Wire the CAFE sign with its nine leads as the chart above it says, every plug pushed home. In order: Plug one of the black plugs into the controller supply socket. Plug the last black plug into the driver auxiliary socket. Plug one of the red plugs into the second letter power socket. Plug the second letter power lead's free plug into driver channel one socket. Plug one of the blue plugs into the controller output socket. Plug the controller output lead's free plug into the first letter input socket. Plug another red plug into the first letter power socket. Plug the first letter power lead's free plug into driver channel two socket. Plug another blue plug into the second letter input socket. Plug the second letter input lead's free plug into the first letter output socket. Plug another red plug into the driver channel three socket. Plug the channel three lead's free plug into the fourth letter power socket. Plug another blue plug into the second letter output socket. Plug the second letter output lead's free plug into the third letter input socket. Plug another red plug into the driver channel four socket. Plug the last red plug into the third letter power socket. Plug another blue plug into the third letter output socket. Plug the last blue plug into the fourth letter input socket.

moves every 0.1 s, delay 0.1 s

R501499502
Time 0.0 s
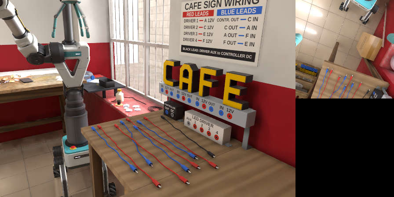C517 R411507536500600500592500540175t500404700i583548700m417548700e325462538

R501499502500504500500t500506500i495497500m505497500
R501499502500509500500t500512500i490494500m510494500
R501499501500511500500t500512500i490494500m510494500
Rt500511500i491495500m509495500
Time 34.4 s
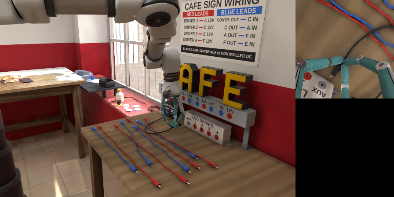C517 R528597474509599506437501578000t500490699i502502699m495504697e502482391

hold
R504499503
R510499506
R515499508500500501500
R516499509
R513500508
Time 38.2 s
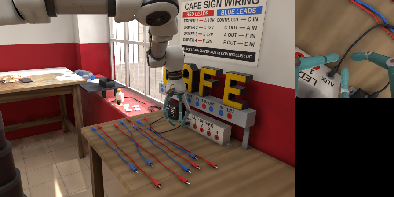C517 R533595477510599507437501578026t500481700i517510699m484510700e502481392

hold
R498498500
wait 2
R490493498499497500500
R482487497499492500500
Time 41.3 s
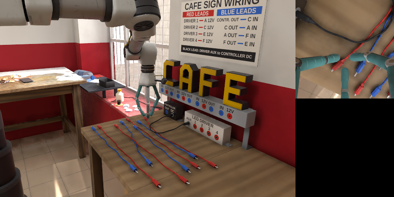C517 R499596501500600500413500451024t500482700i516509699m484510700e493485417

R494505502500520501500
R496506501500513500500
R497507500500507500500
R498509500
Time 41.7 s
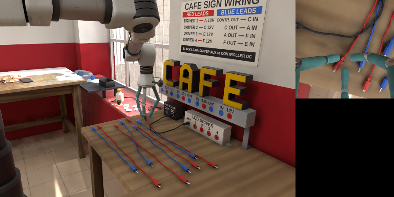C517 R498598502499600500405499470024t500482700i516509699m484510700e492487418

R498509500e498505503
R499508500
R499506500
R499505500
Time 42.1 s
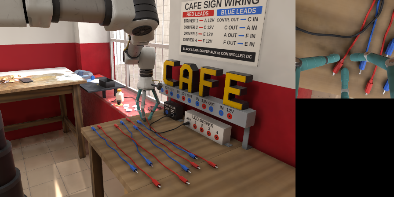C517 R498601502499600500404499472024t500482700i516509699m484510700e492488419

hold
hold
Rm500499500
hold
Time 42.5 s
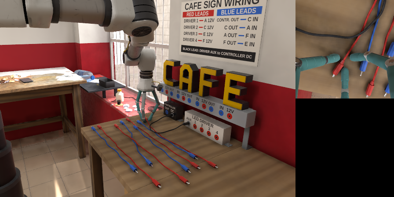C517 R498602502499600500404499472023t500482699i516509699m484509699e492489419

Rt500499500
hold
Rt500505500i496498500m504497500
Rt500504500
Rt500505500i496498500m504497500
Rt500505500i496498500m504497500
Ri496498500m504497500
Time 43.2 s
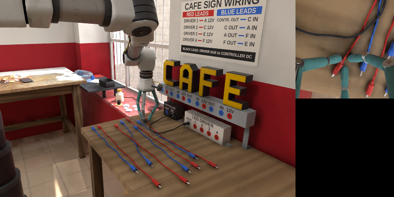C517 R498602502499600500404499472013t500487700i511506699m488507700e492489419

Rt500499500i496498500m501500500
Ri496498500
Rt500499500i496498500
Ri496498500
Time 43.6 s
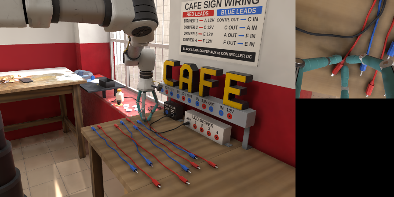C517 R498602502499600500404499472011t500487700i507504699m488507700e492489419

Ri496497500
Ri496497500
Ri495497500
Ri495497500
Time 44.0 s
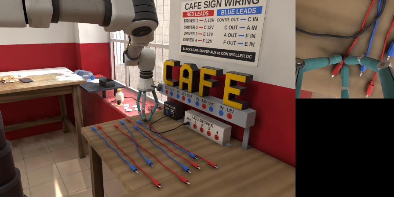C517 R498602501499600500404499472008t500487700i504502700m488507700e492489419

Ri495497500
Rt500508497i491494495m509494496
Rt500516494i483490491m518489492
Rt500521492i477486487m524486489
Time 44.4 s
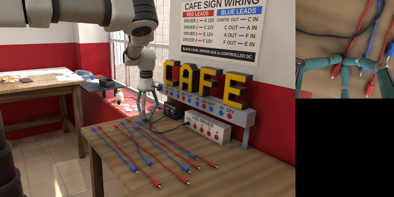C517 R498602501499600500404499472001t500489699i501501699m493505698e492489419

Ri477486487m521488490
hold
Rt500513496i484490492m513492495
Rt500515495i482489491m515491494
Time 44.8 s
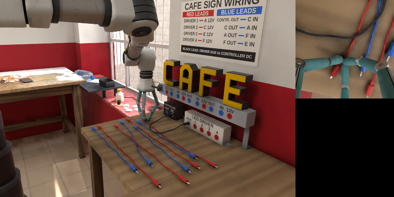C517 R498602501499600500404499472000t500489699i501501699m494504697e492489419

Rt500517494i479487489m517490492
Rt500519492i477486487m520488490
hold
Rt500516494i481488490m516490493
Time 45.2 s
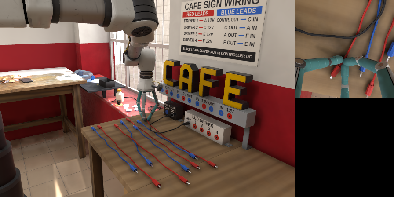C517 R498602501499600500404499472000t500490699i501501699m494504697e492489419

R499497500t500514495i483489491m514492494
R499491500t500516495i481488490m516490493
R500477499500504499500t500514495i482489491m515491494
R501458498501511499500t500513496i484490492m513492495e506475490
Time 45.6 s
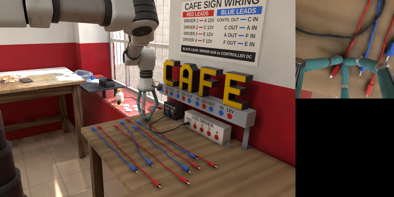C517 R498600501499600500404499472000t500490699i501501699m494504698e492487418

R504445495501521499500t500513495m513492494e507465486
R506441492501530499500
R508445489501536499500
R511451486501539499500e505467481
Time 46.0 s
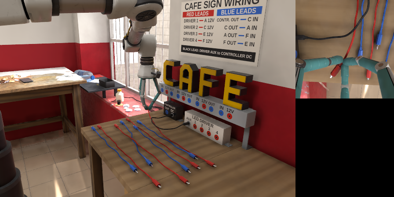C517 R500582499501600501400501501000t500489699i501501699m494504698e495475413

R514457483501540500500e505471478
R519462479501541500500e505474478
R524468476501541500500e506480474
R530475473501540500500e506484474
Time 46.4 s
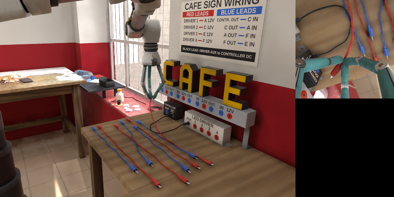C517 R506569493502600502411501546000t500489699i501501699m494504698e496466405

R535485473501538499500e506491476
R538495477501533499500e505498481
R537505483501525500500e505507490
R532510493501515500500e503511500
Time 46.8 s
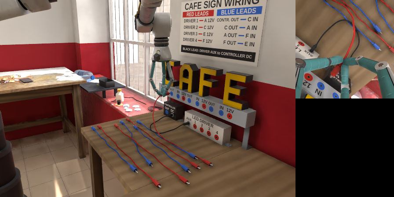C517 R518566485504600503435500576000t500489699i501501699m494504698e498463398

R523511499
R514509502500502499500
R507505503
hold
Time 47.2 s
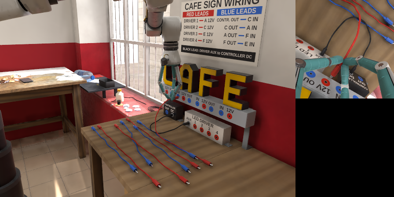C517 R525570485504600503440500580000t500489699i501501699m494504698e499466399

hold
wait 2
R502500501500499499500
R506501503500498499500
R508503505
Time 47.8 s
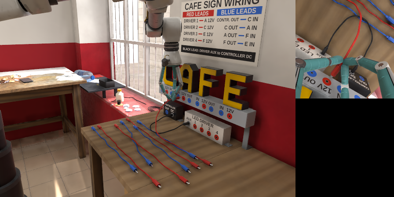C517 R526570485504600503440500580000t500489699i501501699m494504698e498467400

R508503506
R505504506
R504503505
R503502504501500499500
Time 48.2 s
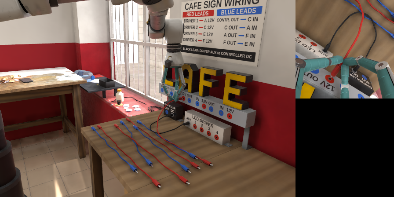C517 R529572487504600503439500579000t500489699i501501699m494504698e498469402

R502499503502500498500
R502497502502500496500
R502496502503500496500t500514495i482489491m514491494
Rt500516494i480488489m517490492
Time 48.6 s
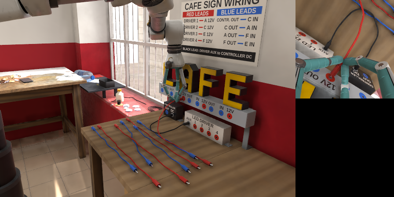C517 R530572488507600504439501579000t500490699i501501699m494504698e498469401

R502498502501500498500t500518493i478486488m519489491
R502498501t500519492i477486487m520488490
hold
hold
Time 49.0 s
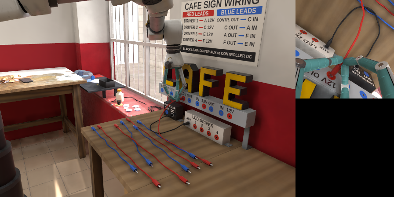C517 R530572488508600505439501579000t500490699i501501699m494504698e498469401

R503497501502500497500t500528488i466479479m531482483
R504497501503500495500t500534483i459475471m538478476
R506496502504500494500t500535483i458475471m538477476
R507496503504500494500
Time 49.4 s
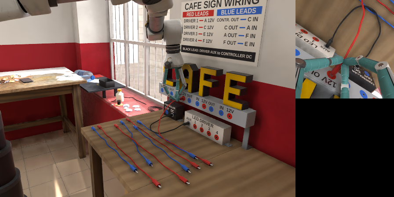C517 R531572488511599507439501579000t500490698i501501699m495503697e499468399

R509497505504500493500i458475470m538478476e500495498
R508498506504500493500e500496498
R507497505
hold
